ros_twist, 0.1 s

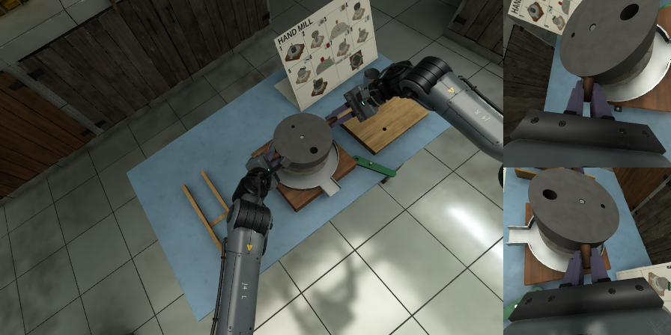R 702 -359 185, 39 67 -64, 89 -8 45, 18. L 724 -132 185, 47 -61 -63, -76 7 -64, 17. Base. Camera 419 20 867, 42 -11 -90, -58 -79 -18

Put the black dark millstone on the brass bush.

right_twist: {linear: {x: 0.002, y: -0.001, z: -0.075}, angular: {x: 0.00, y: 0.00, z: 0.00}}
right_gripper: {position: 0.000}
left_twist: {linear: {x: 0.001, y: -0.001, z: -0.072}, angular: {x: 0.00, y: 0.00, z: 0.00}}
left_gripper: {position: 0.000}
cmd_vel: {linear: {x: 0.000, y: 0.000}, angular: {z: 0.00}}
